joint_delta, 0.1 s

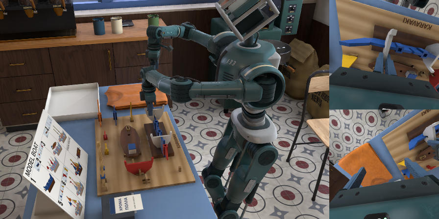R joints 94 67 -79 114 -82 102 -117, 400 -302 1115, 1 1 -100, 26 97 1, 110. L joints 90 -4 -99 71 -86 82 -103, 454 -95 987, -1 0 -100, -4 100 0, 7. Torso joints 464. Base. Camera 591 1295 1809, -13 -86 -50, -99 16 -1

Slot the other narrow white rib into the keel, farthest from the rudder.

L492500494501494492501493 B500500500
